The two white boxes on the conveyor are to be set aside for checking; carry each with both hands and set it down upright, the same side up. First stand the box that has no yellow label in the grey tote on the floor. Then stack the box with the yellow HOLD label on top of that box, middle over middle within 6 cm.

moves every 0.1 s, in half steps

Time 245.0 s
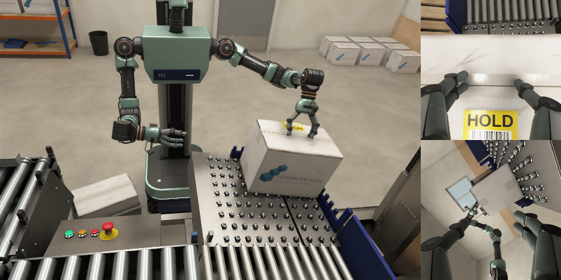C538 R481682479598519511478585547079t500452646i512548647m488548647e414703544 L606678494492590458401489495080t500549646i512453647m488452647e600660590

L492510527506502502500
L493510515
hold
hold
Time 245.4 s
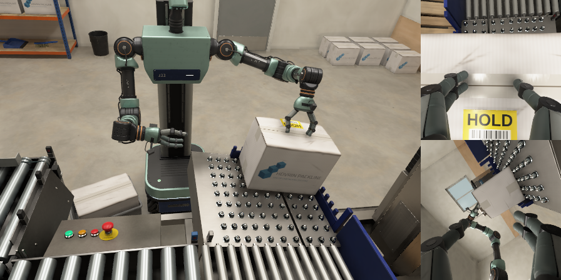C538 R481682479598519511478585547079t500452646i512548647m488548647e414703544 L606678498491591460401488495079t500549646i512453647m488451646e602655594

L499490504m500503501
L507468504500500500500
L535446501496492499500
L562438503492484498500m500499500
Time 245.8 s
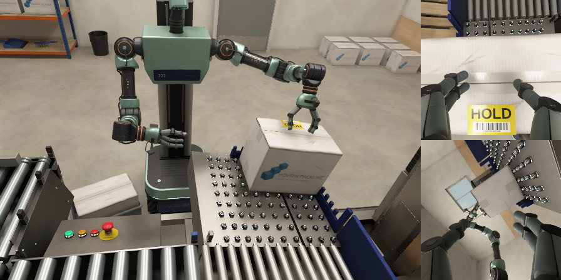C538 R482683479598519511478585547079t500452646i512548647m488548647e414703544 L609673498492591459401488493078t500548646i512453647m488454647e603654593

L580448504491476501500
L591466505492470506500
L594482506491466510500m500499499
L590496507490466512500
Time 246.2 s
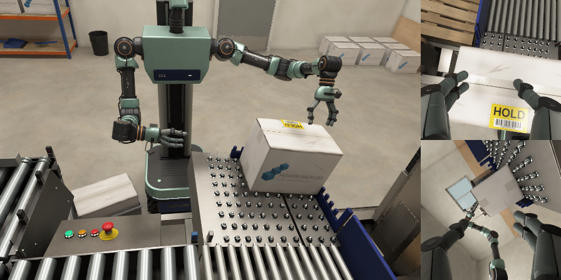C538 R482682479598519511478585547079t500452646i512548647m488548647e414703544 L628665498497588452405483474079t500549646i512453647m488453647e603650591

L581506510492468512500
L576512513491468514500
L567516513491468516500
R497498501 L562518515492470518500
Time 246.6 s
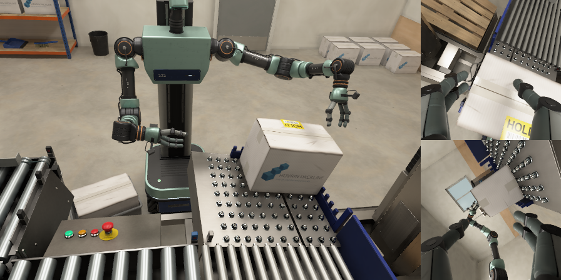C538 R482682479598519511478585547079t500452646i512548647m488548647e414703544 L645668500499585447417470454079t500549646i512453647m488453646e603649591

L552522516492472519500
L546524514492470520500
L540526514492472520500
L533528515491474522500
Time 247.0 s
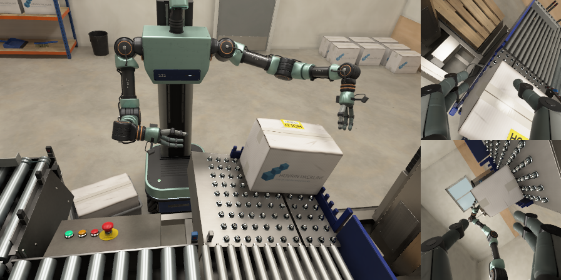C538 R482682479598519511478585547079t500452646i512548647m488548647e414703544 L656673503498581441434455440079t500549646i512453647m488453646e603650591

L529528513491474522500
L525528514490474524500
L523530513490474524500
L521530513490476524500
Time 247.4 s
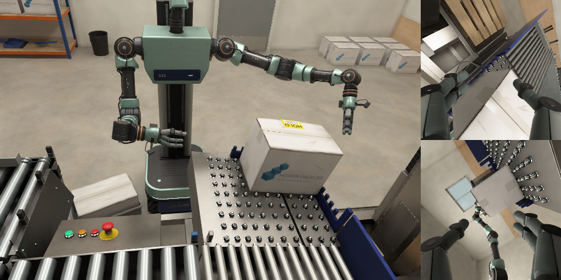C538 R482682479598519511478585547079t500452646i512548647m488548647e414703544 L662680505495576435456440433079t500548646i512453647m488453646e603650591

L517534512490476524500
L513536510492476525500
L511538512492478527500
L503542509492480527500
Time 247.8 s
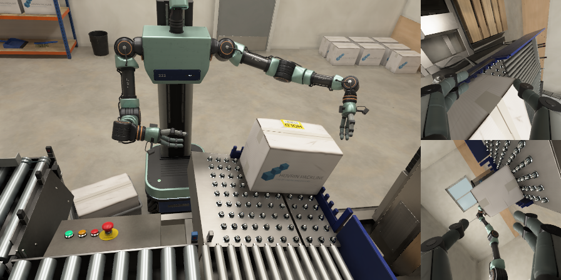C538 R482682479598519511478585547079t500452646i512548647m488548647e414703544 L666688507493570429480429432079t500548646i512453647m488453646e603652590

L494552506491482529500
L480562504492484531500
L458568495492494531500
L441568488494504527500
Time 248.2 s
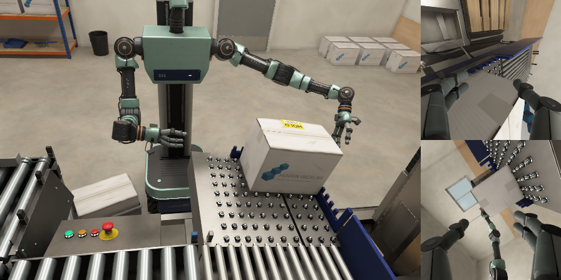C538 R482682479598519511478585547079t500452646i512548647m488548647e414703544 L662701507485564424504424435079t500548646i512453647m488453646e601658589

L440554485495508522500
L450536491497508516500
L471514497
L487502500499502502500
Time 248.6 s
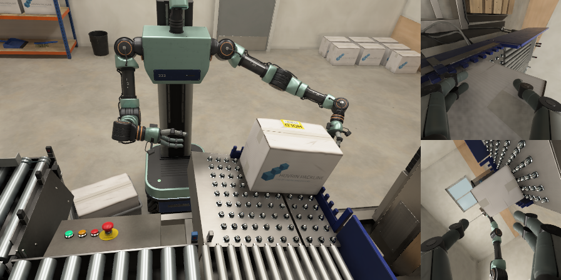C538 R482682479598519511478585547079t500452646i512548647m488548647e414703544 L653710504474559424510423437079t500548646i512453647m488453646e599663587

hold
hold
hold
hold
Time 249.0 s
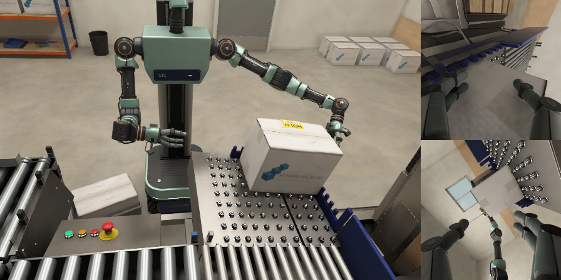C538 R482682479598519511478585547079t500452646i512548647m488548647e414703544 L652710504474559424510423437079t500548646i512453647m488453646e599663587

L490496499
L481494494
L472492495499502502500
L463490497497504503500
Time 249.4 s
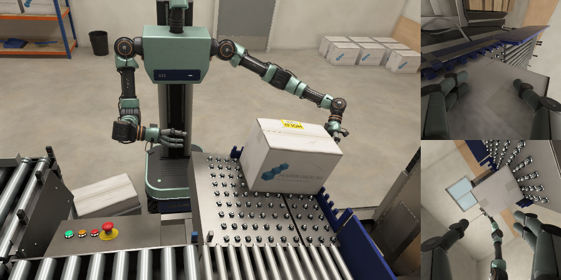C538 R482682479598519511478585547079t500452646i512548647m488548647e414703544 L649709503473559424510423437079t500548646i512453647m488452646e599664591

L449488495496508507500
L437486495496512511500
L431484493496514511500
L433484494495514511500
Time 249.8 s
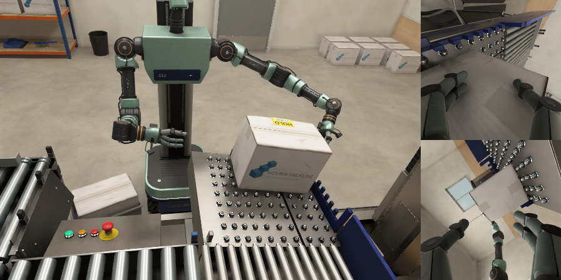C538 R482682479598519511478585547079t500452646i512548647m488548647e414703544 L636707501462555425510422438079t500548646i512453647m488451646e600663598

L433486494494514513500m500502501
L435486492496514513500
L441486494496512511500
L453488496498510508500m500503500
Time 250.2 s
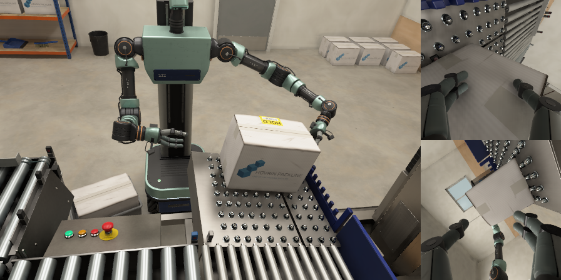C538 R482682479598519511478585547079t500452646i512548647m488548647e414703544 L623705500451549428511421439079t500548646i512453647m488452647e600663601

L467490498498508506500
L477494499m500501500
L487496502497502501500
L493496502
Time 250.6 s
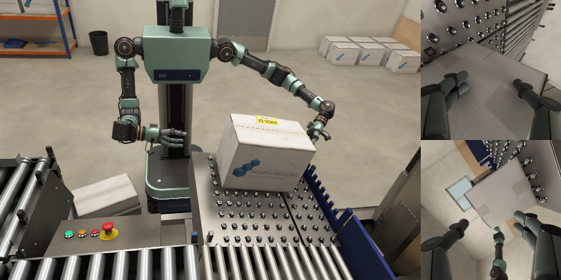C538 R482682479598519511478585547079t500452646i512548647m488548647e414703544 L619704499448547429511421440078t500548646i512453647m488453647e600663602

hold
hold
L487494500499502502500t500501499
L475492499499504504500
L455490496498508508500
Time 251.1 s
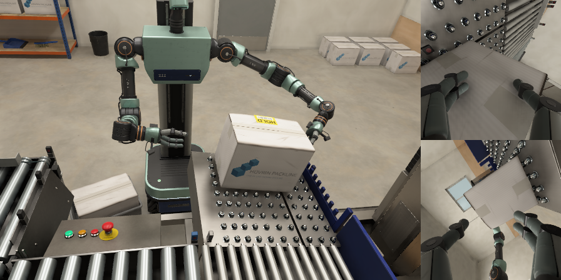C538 R482682479598519511478585547079t500452646i512548647m488548647e414703544 L617704499446546430511421440079t500548645i512453647m488452647e600664602

L441488494496512511500m500501499
L433486494496514511500
L431486493496514511500
L431486493496512511500t500501501m500501500
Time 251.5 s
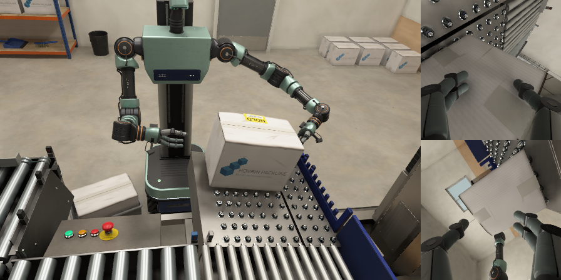C538 R482682479598519511478585547079t500452646i512548647m488548647e414703544 L604702497436540434512420441079t500549645i512453647m488452646e599666602

L431486493494512513500
L433486492494514513500
L433486492496514511500t500499500
L444488493497512510500
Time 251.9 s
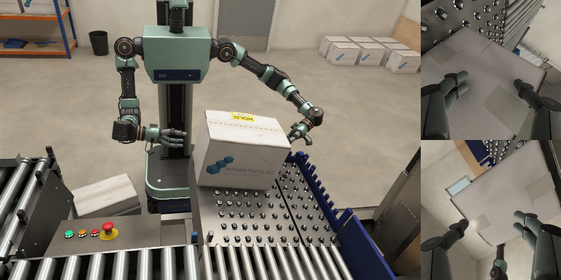C538 R482682479598519511478585547079t500452646i512548647m488548647e414703544 L590699495427532440513420442080t500549646i512453647m488452646e597670601

L451490495498510508500m500502501
L465492498498506506500
L477494499499504504500
hold
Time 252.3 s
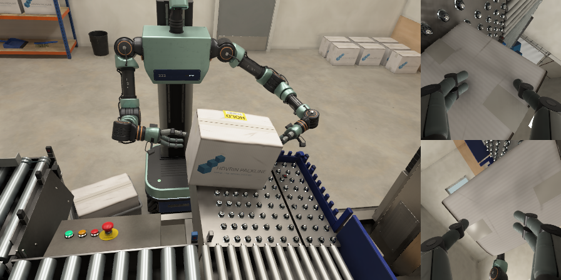C538 R482682479598519511478585547079t500452646i512548647m488548647e414703544 L583698494422528443514420442079t500548646i512453647m488452647e595674600

L494496500
hold
Lt500501500
R499498502 Lm500502500
R512502510503500499500
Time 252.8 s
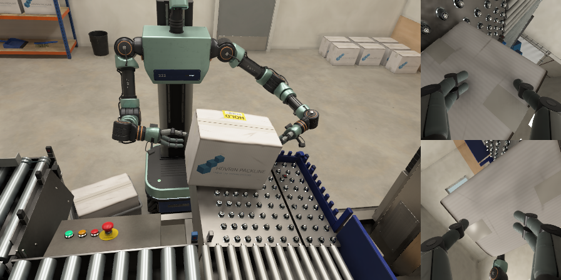C538 R482682479598519511478585547079t500452646i512548647m488548647e414703544 L583698494422527444514419442079t500549646i512453647m488452647e595674599

R525506520504502499500
R532508525504504499500
R530506524504504499500
R522504515 L495498503m500502500
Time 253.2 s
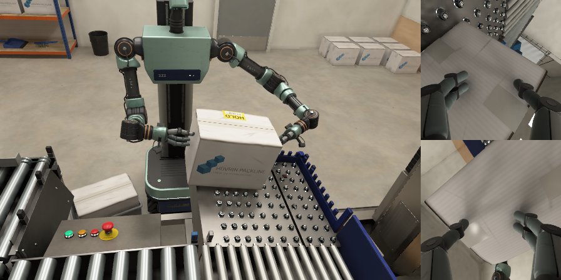C538 R489684484598518510479584551079t500452646i512548647m488548647e421705550 L583698494422527443514419442079t500549646i512453647m488452647e595674599

R515502507 L493498502500502500500
R510500503 L487496500
R510500503m500499500 L484496499t500499500
R510500503 L482494498
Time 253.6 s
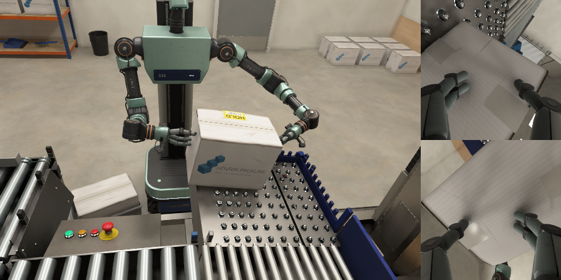C538 R490685484598518510479583551079t500451646i512548647m488548646e423705550 L583698494422528444513419442080t500550645i512453647m488453646e595674599

R514500502 L477494499
R516500503 L475494499
R516500503 L475494499499504502500m500501501
Rm500499501 L473492498t500498500
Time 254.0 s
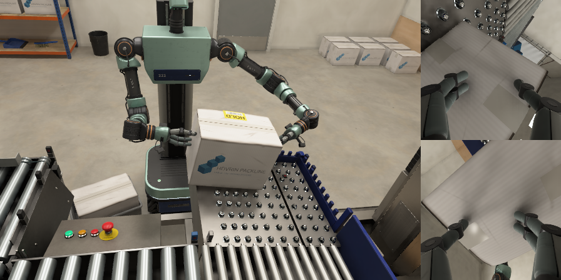C538 R490685484598518510479584551079t500451645i512548646m488548646e423705550 L583698494422528444513420442079t500549645i512453647m488453646e595674599

R518498503 L471492497
R518496503501500498500 L471490499t500498501
Rt500499500i500499500 L471490499t500499501m500502502
R518496503t500499500
Rm500497501 Lt500500501
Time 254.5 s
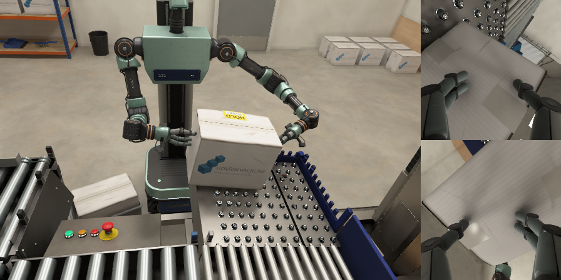C538 R490684484598518511479583551080t500452645i512549646m488550646e423705550 L583698494422528444513420442079t500548645i512453647m488451646e595674600

Rm500496502
Rt500498501i500497501 Lm500504501
Lt500501501
Rt500497501m500495502
hold
Rt500497501i500496500m500495502 Lt500501501m500504501
Rt500498501i500498500m500497501
Rt500503500i500496500m500496500 Lm500505502
R517498505t500507500i500495500m500493500
R517496505t500506500 L471490499t500502500
